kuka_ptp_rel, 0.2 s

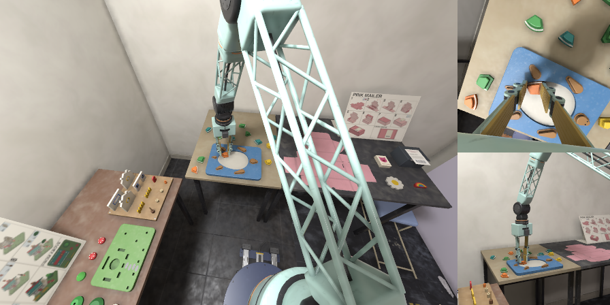R joints -26 51 104 0 25 9, 725 339 810, 0 0 -100, 29 -96 0, 40. Torso joints 156. Base. Camera 57 221 1582, 65 9 -76, 14 -99 0

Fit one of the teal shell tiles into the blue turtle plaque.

PTP_REL {A1 0.04, A2 -0.91, A3 0.11, A4 0.00, A5 0.75, A6 -0.04}
